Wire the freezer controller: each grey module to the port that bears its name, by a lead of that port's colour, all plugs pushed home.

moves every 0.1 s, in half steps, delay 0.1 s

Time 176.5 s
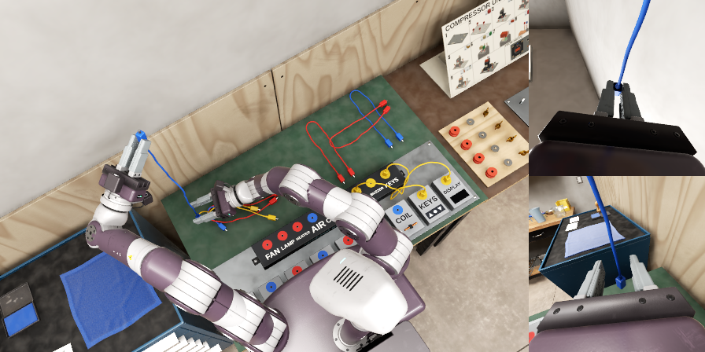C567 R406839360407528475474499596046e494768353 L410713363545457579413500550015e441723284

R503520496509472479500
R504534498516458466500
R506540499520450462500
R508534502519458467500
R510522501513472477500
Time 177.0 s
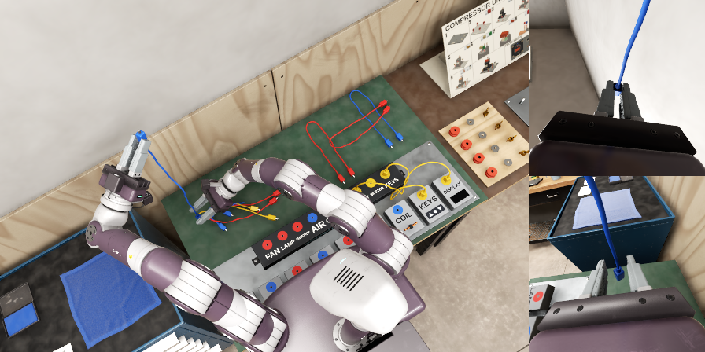C567 R406847360428552453445499583036e491770357 L410713363545457579413500550015e441723284

R508510498507484487500
R505502497503494496500
hold
hold
hold
R502498499500500500464
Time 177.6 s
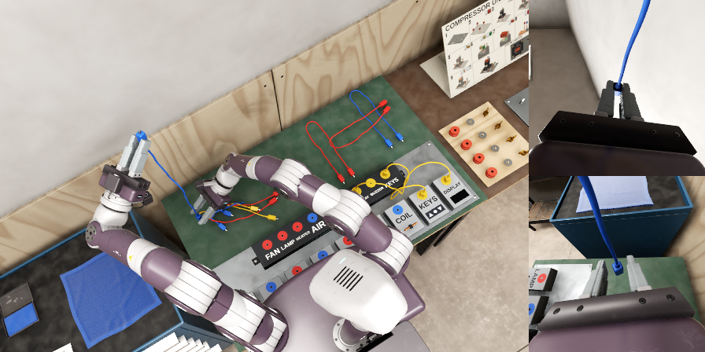C567 R407849360437559449437500577036e488772359 L410713363545457579413500550015e441723284

hold
hold
hold
hold
hold
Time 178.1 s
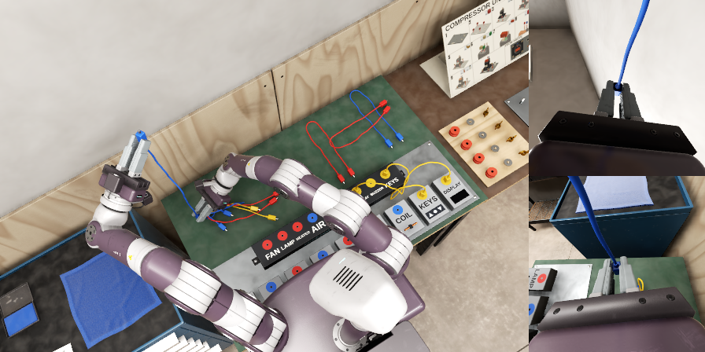C567 R407849360437559449437500577015e488772359 L410713363545457579413500550015e441723284

hold
hold
R504484500 L505500497499500498500
R510470501500498500500 L506508494495502496500
R526472506500494500500 L512536484483504484500
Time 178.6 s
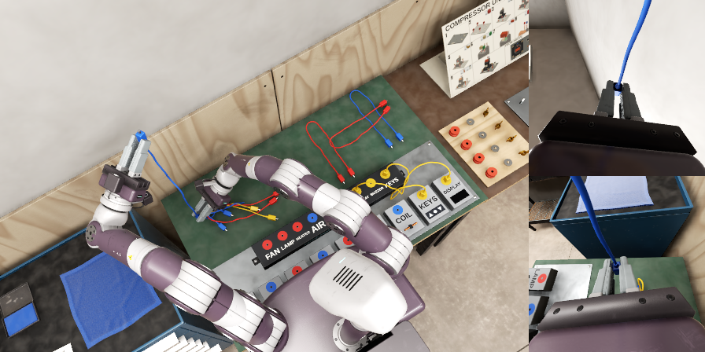C567 R407847360437559449437500577015e489770359 L410714363544457579413501550015e442723283

R543482513500488500500 L520568473469504471500
R558496519500484500500 L528596464455504458500
R566506521502480499500 L535612459447506452500
R569512522502478499500 L534620454444506451500
R570512524501480497500 L533624452443504449500
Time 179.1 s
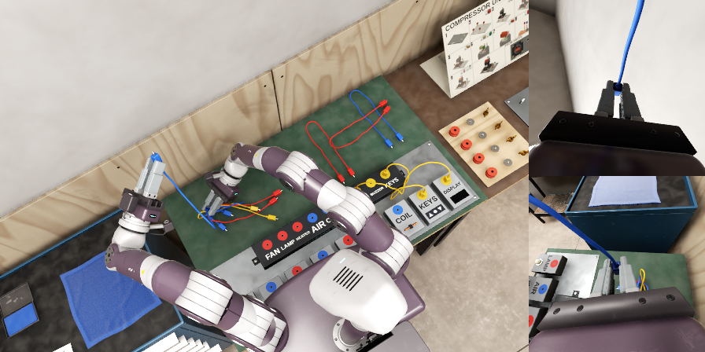C567 R420845365445560442427499569015e494769364 L415736355535473590423546544015e450720276

R570512524501480497500 L533624452443502449500
R571512523502480499500 L535624451445500448500
R569512522502480499500e512508514 L537624451445500448500e502494492
R569514522502480499500e517508527 L536624449445500448500e496496497
R566514521502480499500 L536622449446498450500
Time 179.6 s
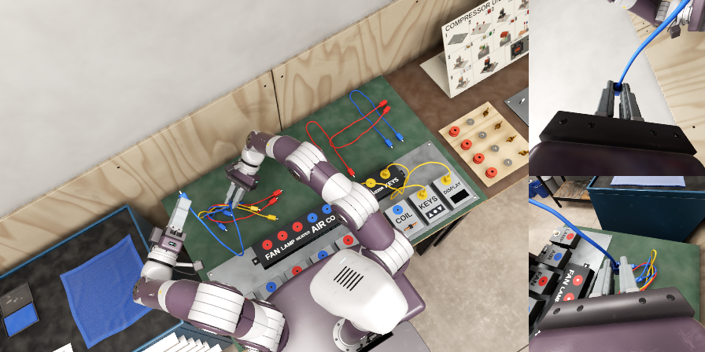C567 R436848370455561435417500556015e499770369 L422766343530501596453587514015e454720273

R563514520502482499500 L532618451449498452500
R550508516504486498500 L527592461459498463500
R533504510 L518562470471500475500
R516502505502496499500 L511532483484500488500
R507500501
